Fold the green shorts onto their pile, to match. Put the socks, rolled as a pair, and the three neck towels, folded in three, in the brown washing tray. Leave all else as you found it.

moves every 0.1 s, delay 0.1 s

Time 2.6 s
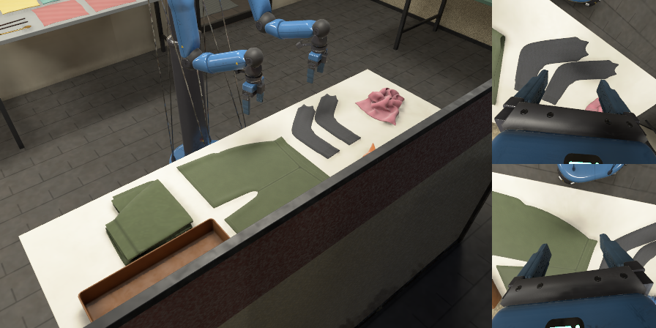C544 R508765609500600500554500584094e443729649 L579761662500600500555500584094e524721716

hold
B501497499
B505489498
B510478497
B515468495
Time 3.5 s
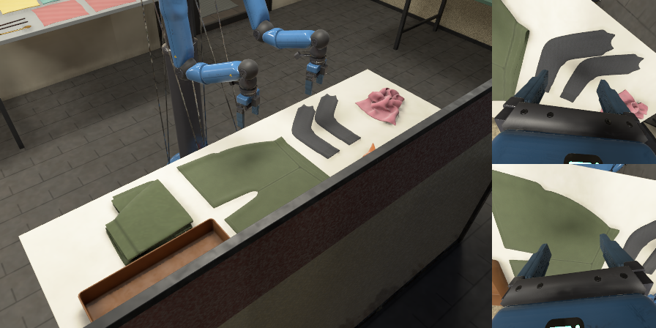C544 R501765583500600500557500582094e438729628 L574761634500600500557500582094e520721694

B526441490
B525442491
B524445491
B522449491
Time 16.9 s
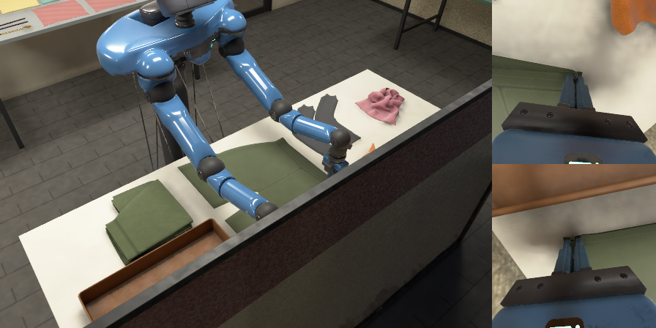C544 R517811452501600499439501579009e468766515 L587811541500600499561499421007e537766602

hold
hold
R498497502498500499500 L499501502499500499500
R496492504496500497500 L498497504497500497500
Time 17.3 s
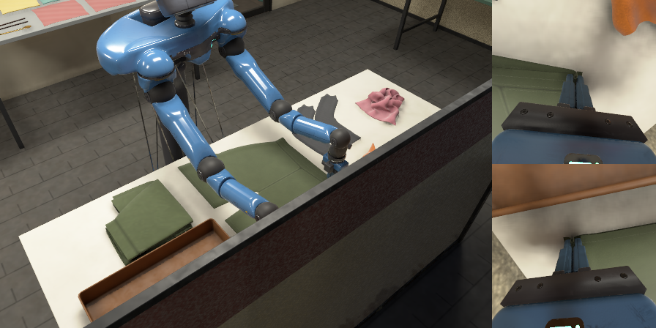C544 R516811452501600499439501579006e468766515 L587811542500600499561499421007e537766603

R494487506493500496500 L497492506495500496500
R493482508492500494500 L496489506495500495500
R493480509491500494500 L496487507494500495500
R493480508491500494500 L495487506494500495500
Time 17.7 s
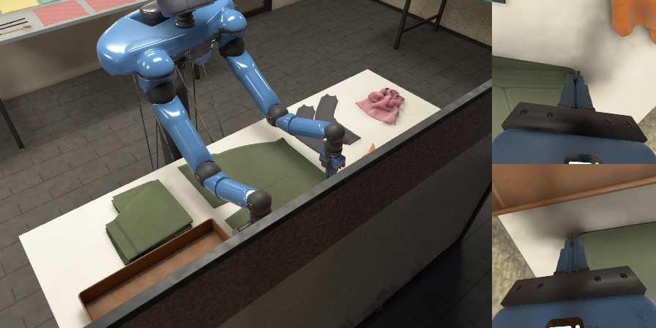C544 R514805455509599489440515579005e465776520 L585807544506599491560489421006e534774606

R494484507493500495500 L497490505495500495500
R495488505495500496500 L498492504496500496500
R497493503497500498500 L499495502
hold
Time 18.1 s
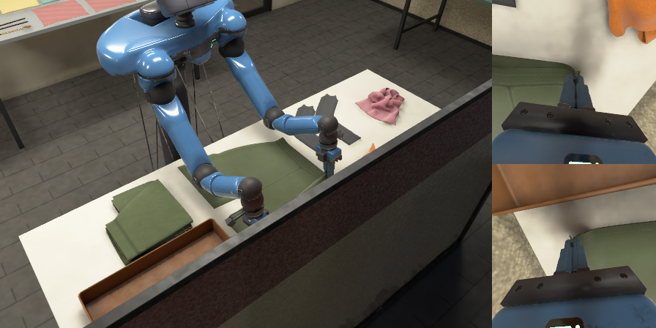C544 R512798458516596479441526577004e461783524 L584803546513598484559479422006e531781610

R500499500 L500500500
hold
hold
hold
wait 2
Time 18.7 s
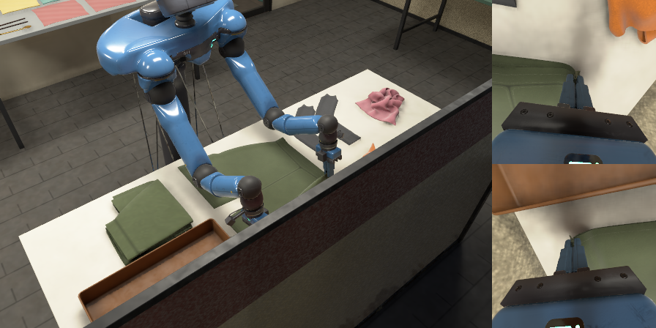C544 R512798458516596479441527577004e461784525 L584803545513598484559480422006e531781610

R499499499
hold
R500499500
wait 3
R499500500
Re498498502 Le499497501
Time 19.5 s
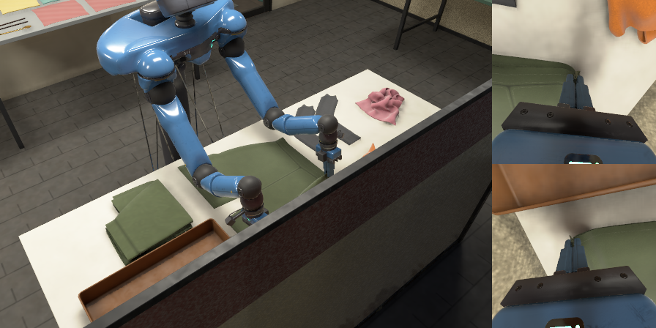C544 R512798458516596479441527577004e461784524 L584803545513598484559480422006e531781610

Re498496503 Le498495502
Re497495503 Le498494502
R500501501e497495504 L500501501e498494503
Re497493504 Le497492503
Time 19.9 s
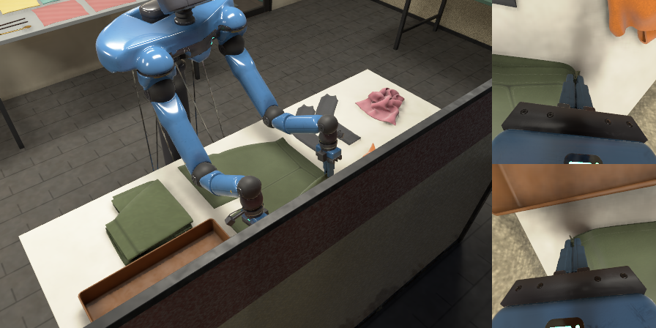C544 R512798458516596479441527577004e461782525 L584803545513598484559480422006e530779611

Re496492504 Le497491503
Re496491504 Le497490503
Re496490505 Le497489504
Re496489505 Le497488504
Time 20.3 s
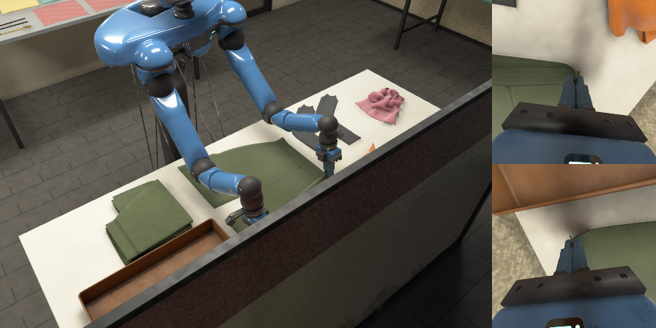C544 R512798458516596479441527577004e459778527 L584803545513598484559480422006e529775612

Re496488505 Le496487504
Re496487505 Le496486504
Re495486505 Le497485504
Re496486505 Le497485504
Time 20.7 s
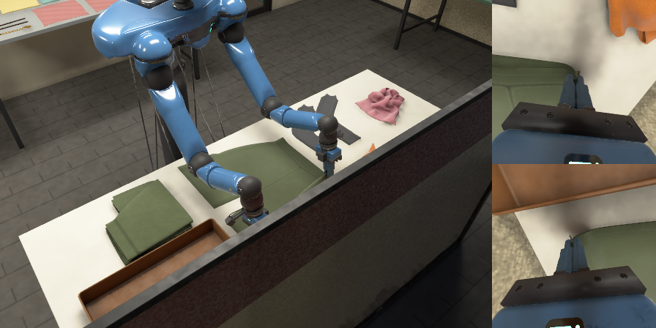C544 R512798458516596479441526577004e458773529 L584803545513598484559480422006e528769614

Re496486505 Le497485503
Re496486504 Le497485503
Re496485504 Le497484503
Re496484504 Le498483503
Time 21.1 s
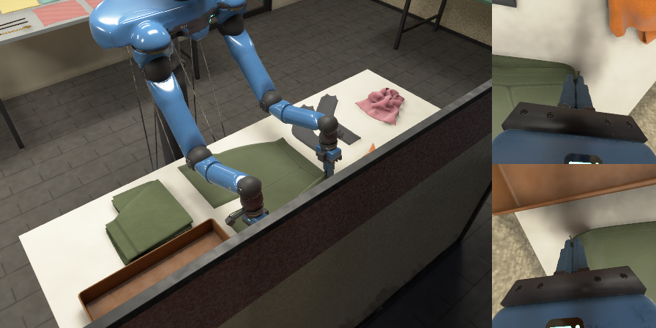C544 R512798458516596479441526577004e456766531 L584803545513598484559480422006e527762615

Re497484504 Le498482502
Re497484504 Le498482502
Re497483503 Le498482502
Re497483503 Le499481501
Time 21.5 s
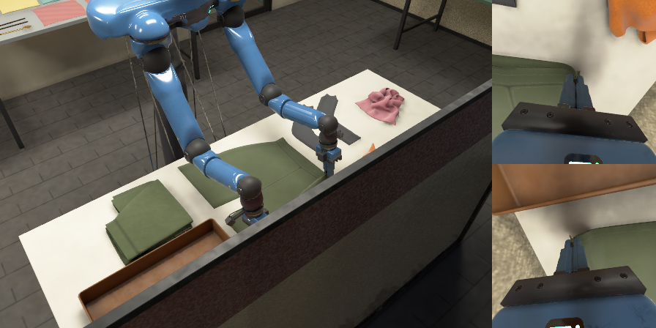C544 R512798458516596479441526577004e455759533 L584803545513598484559480422006e526755616

Re497483503 Le499481501
Re498482502 Le499481501
Re498482502 Le500480500
Re498482502 Le500479500
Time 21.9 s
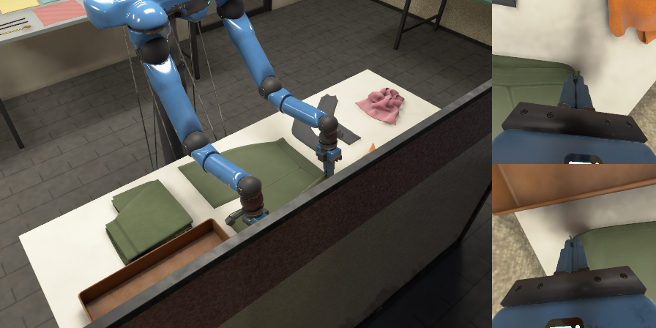C544 R512798458516596479441526577004e454751534 L584803546512598484559480422006e525746616

Re498481501 Le500479499
Re499483501 Le501481499
Re499487500 Le501485499
R500498500e499489500 Le501488499
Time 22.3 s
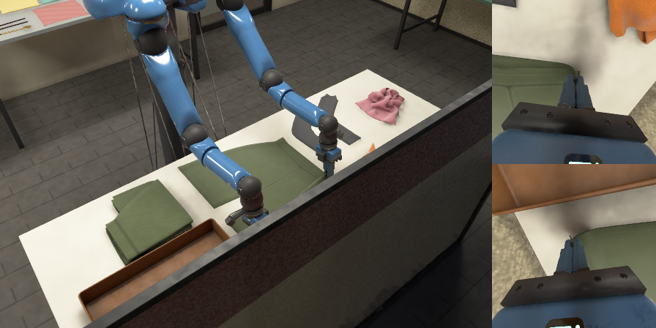C544 R512798458516596479441527577004e454743534 L584803546513598484559480422006e526737616

Re499491500 L500498500e501489499
Le500491499
R499499500
Re499496500 Le500496500
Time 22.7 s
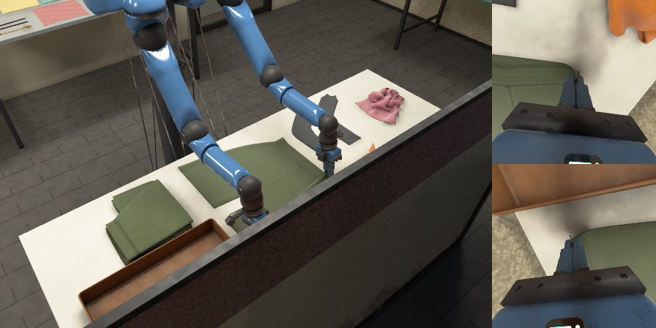C544 R512798458516596479441527577004e454739534 L584803545513598484559480422006e526732615

hold
hold
hold
hold
hold
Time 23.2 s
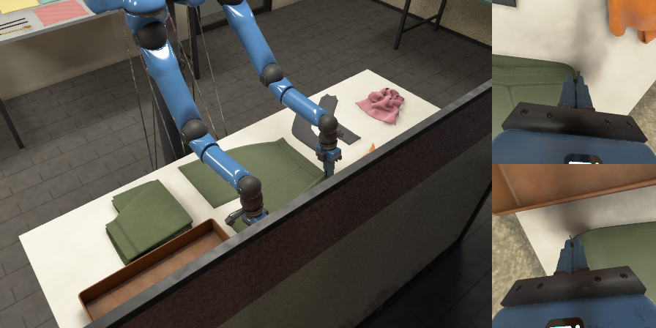C544 R512798458516596479441527577004e454738534 L584803545513598484559479422006e526731615

R497491504499499499500 L499495502500499500500
R494483509 L497491504499498499500
R490476512498499499500 L495488506498498499500
R489471514497498499500 L494486508498498499500
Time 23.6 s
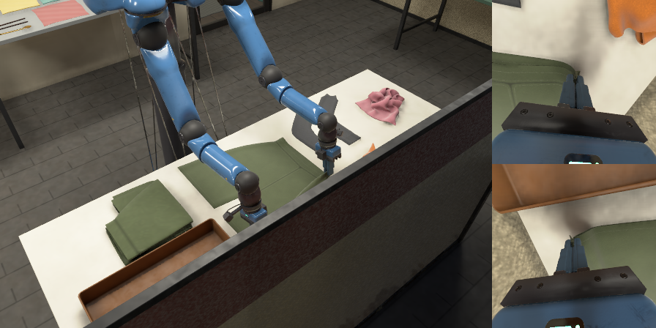C544 R510793460517596478441528576004e452740537 L583801546514598483561478424006e525733617

R487468517497497499500 L495484508497498499500
R487467518498497499500 L494483508497498499500
R487466518498498499500 L494483508497498499500
R487466517498498499500 L494484508498498499500
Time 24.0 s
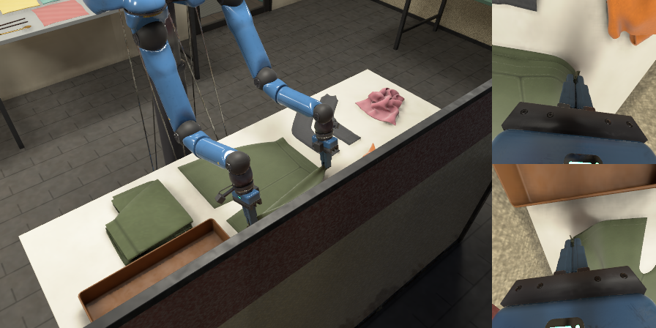C544 R504779468520594474439533572004e447746543 L580794550516597479563474426006e521739623

R487467516498498499500 L494485507498498499500
R488470514497498499500 L495485506498498499500
R490476512498498500500 L496488506498498499500
R493481510499499500500 L497490505498498499500
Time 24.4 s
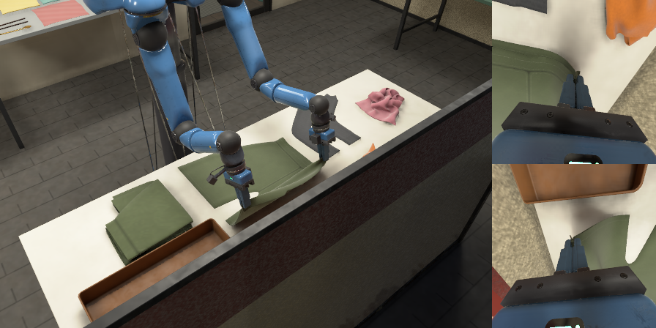C544 R499766475523593471437537569004e443749548 L578787553518596476564471429006e517743627

R496489506 L498495503
R499496502
R500499499
hold
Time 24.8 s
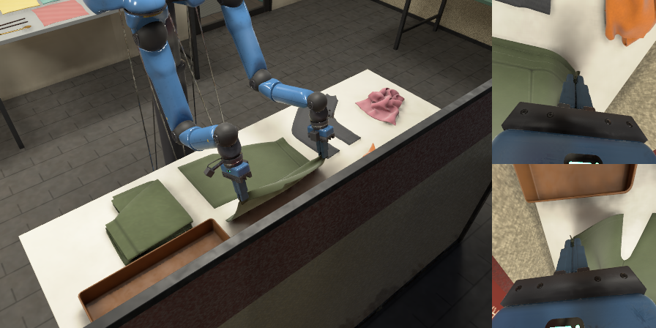C544 R498762477523593471437537568004e443749548 L577785554519595475565469430006e516744628

hold
hold
L500499500
hold
L500499500
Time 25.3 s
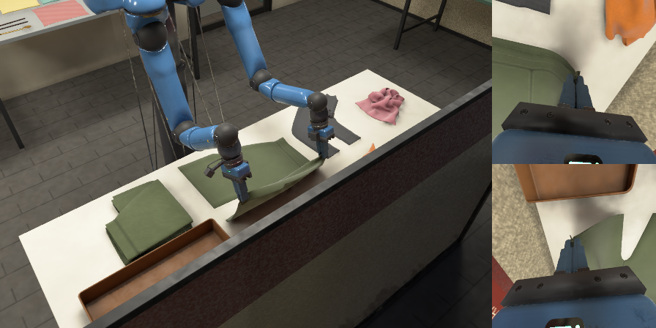C544 R498762477523593471437537568004e443749548 L577785554518595475565469430006e516744628

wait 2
B499501499
B494506495
B487514489
B480521483
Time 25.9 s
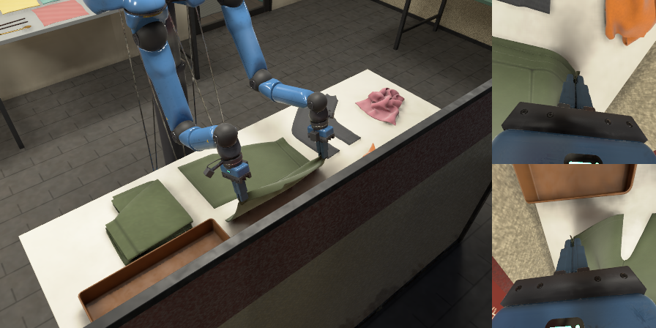C544 R497762477523593471437537569004e442749549 L577786554518595475565470430006e516744629

B475527479
B471533475
B467537472
B465539470
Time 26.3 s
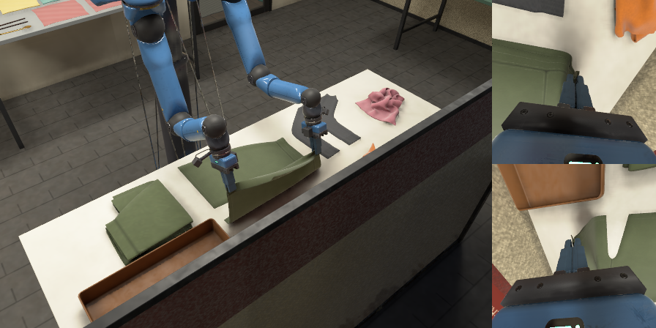C544 R485762489521593469442537572004e436749565 L570785561517595474560469426006e514744640

B464540469
B465540469
B466539470
B468536473
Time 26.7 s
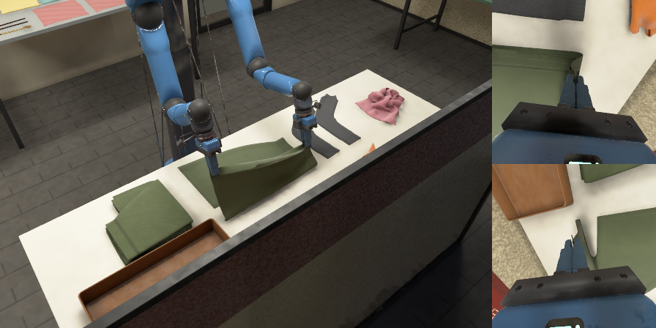C544 R470762509518593467449537577004e428749588 L562785572514595473553469421006e513744656

B472531476
B476526480
B482520484
B488512490
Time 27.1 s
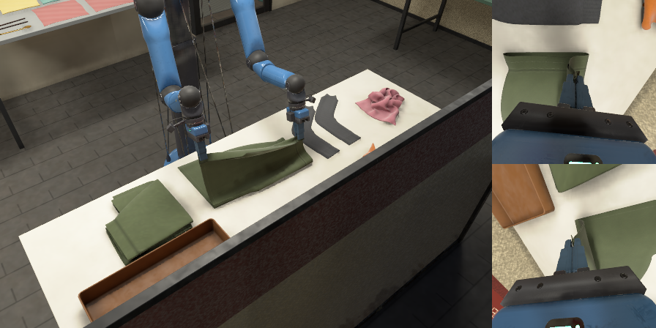C544 R460761526515593466455537581004e424749608 L556785582512595471547469417006e513744669

B495505496
hold
hold
hold
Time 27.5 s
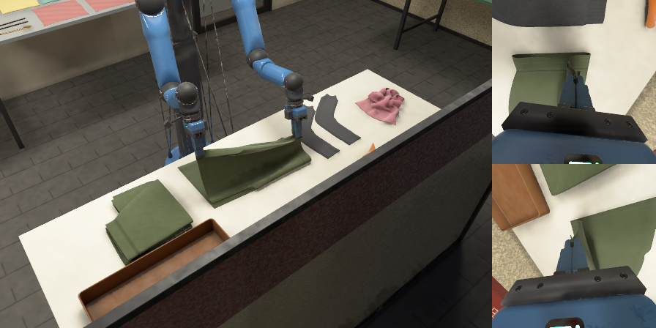C544 R457761530515593466456537582004e423749613 L554785584512595471545469416006e513744672

hold
hold
hold
hold
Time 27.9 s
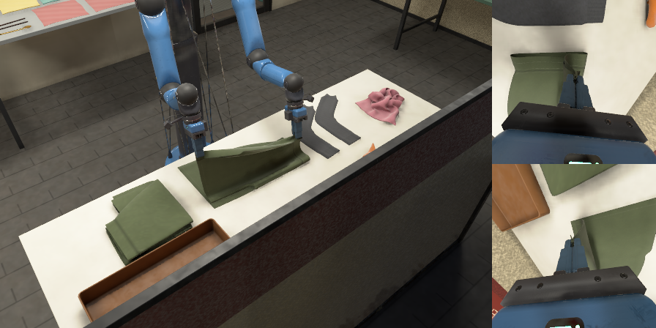C544 R458762530515593466456537582004e423749613 L554785584512595471545469416006e513744672

hold
hold
hold
hold
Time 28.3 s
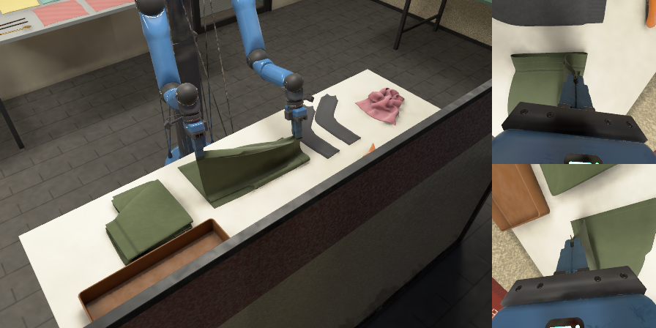C544 R458762530515593466456537582004e423749613 L554785584512595471545469416006e513744672

hold
R497503505499499499500 L498501503499499499500
R493508510499498498500 L497503505498498498500
R490511513499498498500 L495504507498498498500
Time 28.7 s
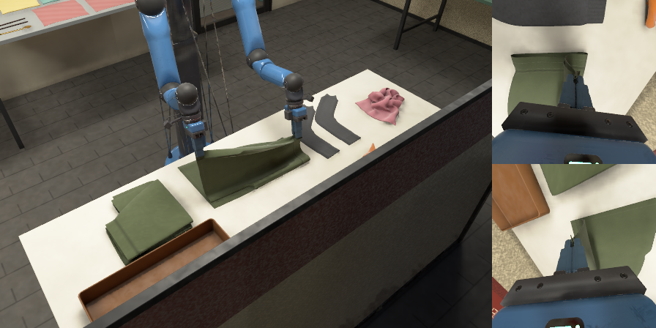C544 R457762530515593465456538581004e422749614 L554786585512595471546469417006e513745673

R489512515498498498500 L494505508498497497500
R488514517497497497500 L495506509497496496500
R488517518497496497500 L495507510497496496500
R488520518498496497500 L494509510496496496500
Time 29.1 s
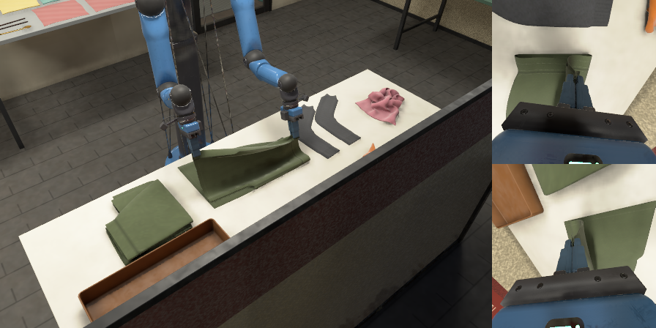C544 R453768537520591464454542579004e417754624 L552788588518593468548464420006e509748678

R487521518497496497500 L494510510496496496500
R487523518497496496500 L494510510496496496500
R488525517497496496500 L494511510496496496500
R489526515496497497500 L494512510495497496500
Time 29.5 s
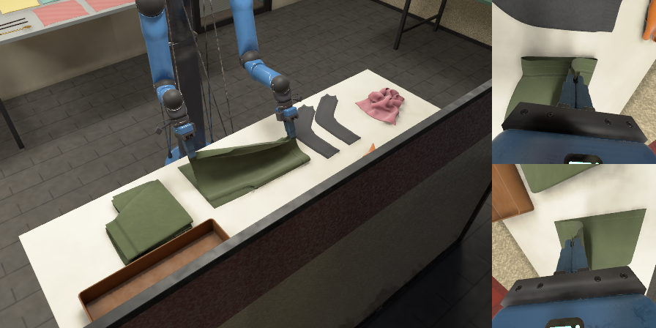C544 R447778545527588462452547574004e411757638 L549792592525590464550456425006e504752686

R490527515496498497500 L494513509495498496500
R491527514496498498500 L495514508495498497500
R491527512495499498500 L496514507495498497500
R492527510495499498500 L496513507495499497500
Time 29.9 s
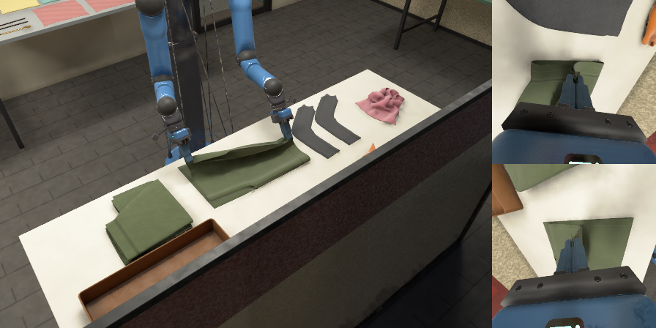C544 R443789551533585458451553569004e407758652 L546798596531586459551448431006e500755695

R493526509496499498500 L496513506496499497500
R494523507497499499500 L496512505496499497500
R496521506497499499500 L497511504496499498500
R496519505497499499500 L498510503497500498500
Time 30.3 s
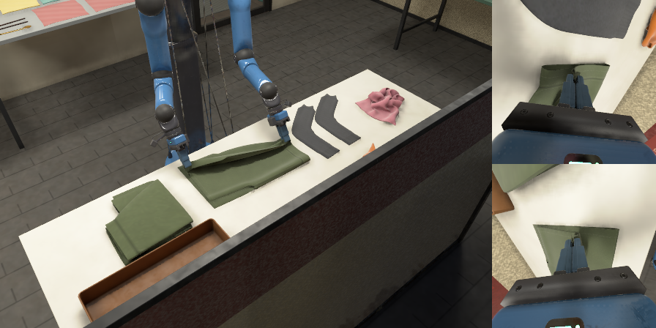C544 R440801555536581454452559565004e405757661 L545804598536581454549442435006e498757701

R497515504 L498508503498500498500
R498509503499500500500 L499504502
hold
R500500500
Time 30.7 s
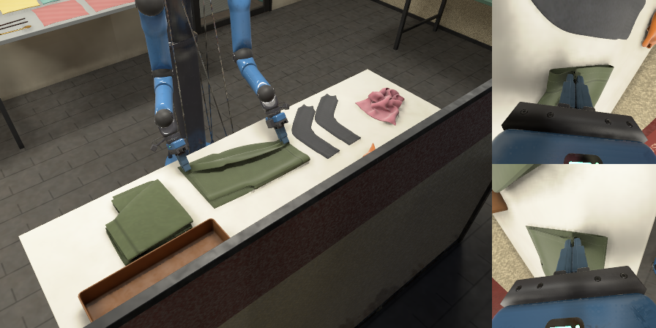C544 R439807557538579452452561563004e405757664 L544807600537579451548439437006e496757704

hold
hold
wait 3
R500501500502500502514 L501501500502499502503
R500501499505500504516 L501501500505499504514
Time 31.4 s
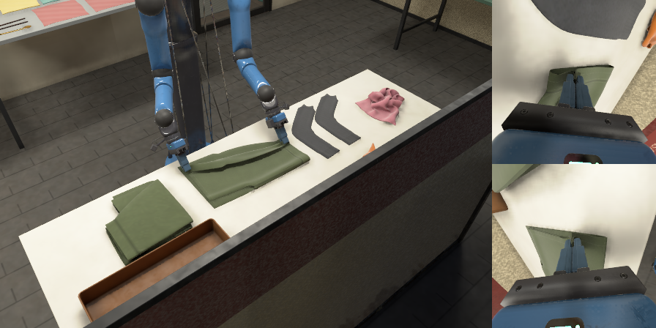C544 R439807557538579452452561563004e405757664 L544807600537579451548439437006e496757704

R500500499508500506500 L501500499508500506500
R500500500509500507530 L500500499509500507519
R500501500510500508500 L500501500510500508500
R500501500511499509530 L500501501511500509516
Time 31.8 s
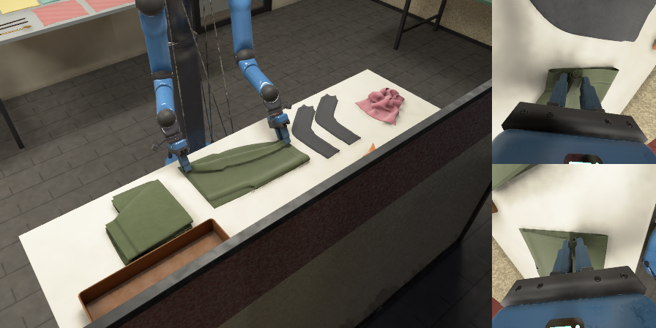C544 R439807557531586460447551568019e406758659 L544807599531586460553449432034e499756698

R500499500512499509500 L500500501512500509500
R500500501512500509514 L500501501512499509513
R500499500511500509500 L500500500511500508500
R500499500510500508508 L500499500510500507508
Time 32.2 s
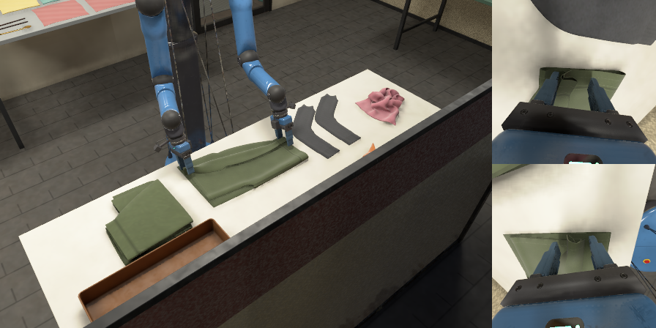C544 R439808557519595476442531575062e408758648 L544808600519595476559469425062e503753688

R500499500508500506500 L500499500508500506500
R500499500506500504500 L500499500506500505500
R500499500504500503500 L500499501504500503500
L500499501
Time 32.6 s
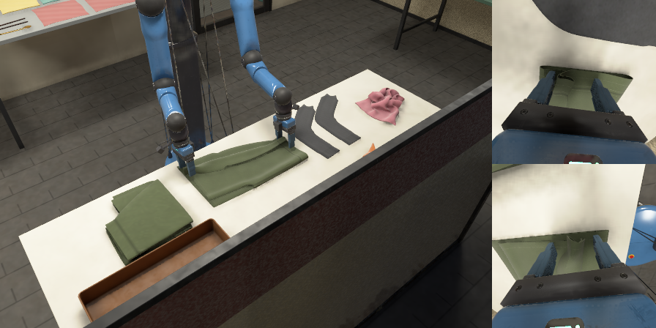C544 R439807557510599488439515578070e410758640 L544808600510599488561485422070e507750680

R500499501500500500500
hold
R500500500
hold
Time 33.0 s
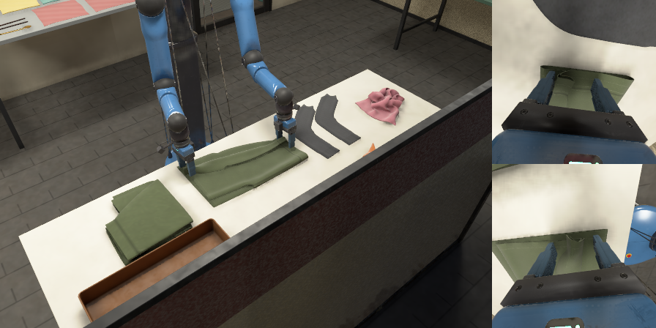C544 R439807557508599489439514578070e411757639 L544807600509599489561486422070e508749680

hold
hold
hold
R499499501502500501504 L499499502502500502504
R499498501503500503509 L499497503505500504509
